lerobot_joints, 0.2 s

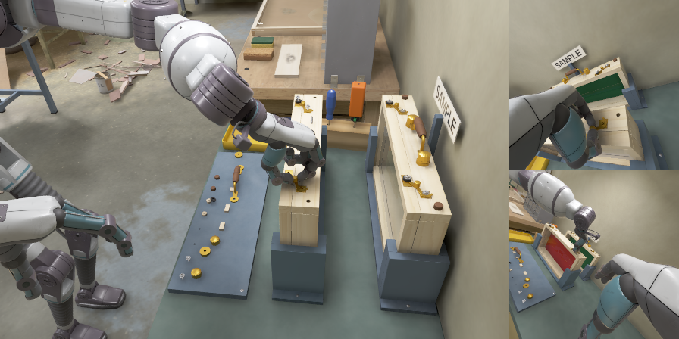R joints 74 99 -54 111 118 -34 -29, 620 -516 347, 25 15 -96, 84 46 29, 119, tips 21 -14 152, 30 130 154, 6 130 155. L joints 108 -5 -86 55 42 -89 87, 905 -192 250, 3 3 -100, -89 -45 -5, 0, tips 24 -44 133, 27 -71 136, 9 -56 79. Torso joints 471. Base. Camera 952 -829 783, -16 77 -62, 99 15 -6
{"right_j1.pos": 73.7, "right_j2.pos": 98.9, "right_j3.pos": -53.9, "right_j4.pos": 110.7, "right_j5.pos": 117.9, "right_j6.pos": -33.7, "right_j7.pos": -29.0, "right_grip.pos": 100, "right_thumb_x.pos": 21.3, "right_thumb_y.pos": -13.6, "right_thumb_z.pos": 151.9, "right_index_x.pos": 29.9, "right_index_y.pos": 129.6, "right_index_z.pos": 153.6, "right_middle_x.pos": 5.7, "right_middle_y.pos": 130.3, "right_middle_z.pos": 154.5, "left_j1.pos": 107.6, "left_j2.pos": -5.2, "left_j3.pos": -85.8, "left_j4.pos": 55.2, "left_j5.pos": 42.4, "left_j6.pos": -88.7, "left_j7.pos": 86.8, "left_grip.pos": 0, "left_thumb_x.pos": 24.1, "left_thumb_y.pos": -43.7, "left_thumb_z.pos": 133.2, "left_index_x.pos": 26.9, "left_index_y.pos": -71.5, "left_index_z.pos": 135.8, "left_middle_x.pos": 8.7, "left_middle_y.pos": -55.7, "left_middle_z.pos": 79.0, "t1.pos": 471.3, "forward.pos": 0.0, "left.pos": 0.0, "turn_left.pos": 0.0}

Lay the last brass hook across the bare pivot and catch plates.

{"right_j1.pos": 73.7, "right_j2.pos": 98.9, "right_j3.pos": -53.9, "right_j4.pos": 110.7, "right_j5.pos": 117.9, "right_j6.pos": -33.7, "right_j7.pos": -29.1, "right_grip.pos": 100, "right_thumb_x.pos": 21.2, "right_thumb_y.pos": -13.5, "right_thumb_z.pos": 151.9, "right_index_x.pos": 30.0, "right_index_y.pos": 129.5, "right_index_z.pos": 153.6, "right_middle_x.pos": 5.7, "right_middle_y.pos": 130.2, "right_middle_z.pos": 154.5, "left_j1.pos": 107.6, "left_j2.pos": -5.2, "left_j3.pos": -85.8, "left_j4.pos": 55.2, "left_j5.pos": 42.4, "left_j6.pos": -88.7, "left_j7.pos": 86.8, "left_grip.pos": 0, "left_thumb_x.pos": 24.8, "left_thumb_y.pos": -42.9, "left_thumb_z.pos": 132.5, "left_index_x.pos": 27.0, "left_index_y.pos": -72.2, "left_index_z.pos": 135.4, "left_middle_x.pos": 8.7, "left_middle_y.pos": -55.8, "left_middle_z.pos": 79.0, "t1.pos": 471.3, "forward.pos": 0.1, "left.pos": 0.1, "turn_left.pos": 0.0}
